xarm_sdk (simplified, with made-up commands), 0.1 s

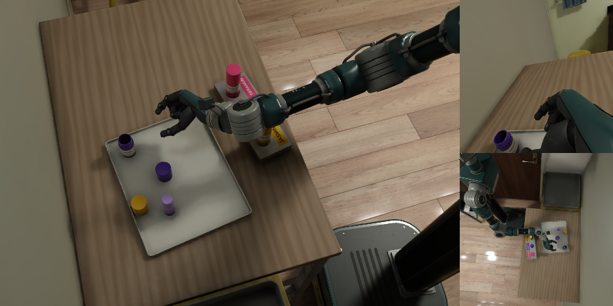R 656 -305 925, 81 9 -58, 11 -99 0, 30, tips 15 16 125, 15 77 125, 7 44 74, -10 40 66, -21 39 60. Camera 615 297 1896, -9 -45 -89, -99 16 2
arm.set_servo_cartesian([655.9, -305.1, 925.3, -179.9, -54.5, 6.0])
arm.set_gripper_position(262)
arm.move_thumb(14.6, 15.8, 124.8)
arm.move_index(15.3, 77.3, 125.1)
arm.move_middle(6.5, 43.5, 74.1)
arm.move_ring(-9.9, 40.4, 66.3)
arm.move_little(-21.0, 38.8, 59.9)

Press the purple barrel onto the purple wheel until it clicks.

arm.set_servo_cartesian([698.1, -296.9, 929.0, -179.8, -58.4, 5.4])
arm.set_gripper_position(263)
arm.move_thumb(14.7, 15.7, 124.8)
arm.move_index(15.2, 77.7, 125.1)
arm.move_middle(6.5, 43.5, 74.2)
arm.move_ring(-9.9, 40.6, 66.3)
arm.move_little(-20.7, 38.7, 59.8)
